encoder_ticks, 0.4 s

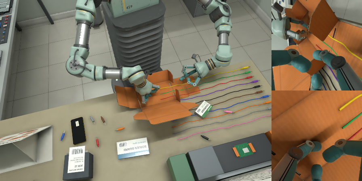R joints 61 35 -82 102 90 -82 69, 483 -94 15, 10 28 -96, 93 31 19, 11, tips 0 2 144, 17 10 109, -17 9 108. L joints 51 41 -67 78 150 -73 -31, 493 103 79, -12 -89 -44, -55 43 -72, 10, tips 0 0 146, 17 -9 108, -17 -10 108. Torso joints 398. Base. Camera 926 -297 944, -47 13 -87, 38 92 -7
2741,2446,1119,3207,3069,1118,2835,11,0,2,144,17,10,109,-17,9,108,2632,2519,1281,2933,3751,1213,1694,10,0,0,146,17,-9,108,-17,-10,108,398,0,0,2048

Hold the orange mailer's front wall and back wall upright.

2729,2442,1112,3193,3069,1121,2825,30,0,-31,158,17,10,109,-17,9,109,2584,2461,1383,2810,3842,1073,1882,10,0,0,146,16,-10,108,-17,-10,108,399,0,0,2048
